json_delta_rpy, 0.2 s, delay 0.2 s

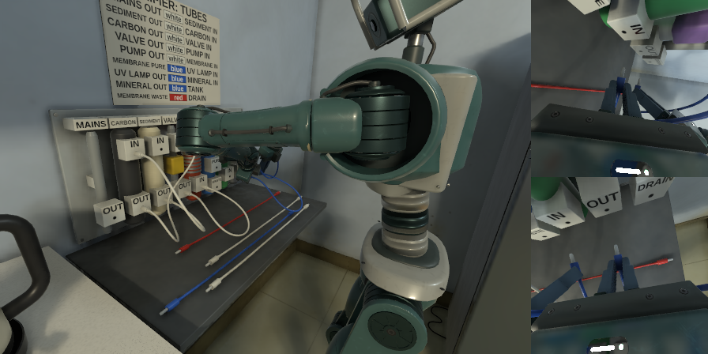R 517 -215 135, 42 -2 -91, -5 -100 0, 12. L 523 -132 134, 42 -67 -61, 3 -66 75, 12. Base. Camera -9 631 427, 49 -82 -30, -85 -52 4

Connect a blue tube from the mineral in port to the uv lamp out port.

{"right": {"position": {"x": 14.1, "y": -0.9, "z": -2.7}, "rotation": {"roll": 0.4, "pitch": 0.1, "yaw": 0.4}, "grip": 0.00}, "left": {"position": {"x": 14.7, "y": 0.2, "z": -1.8}, "rotation": {"roll": 0.1, "pitch": -0.4, "yaw": -0.4}, "grip": 0.00}}
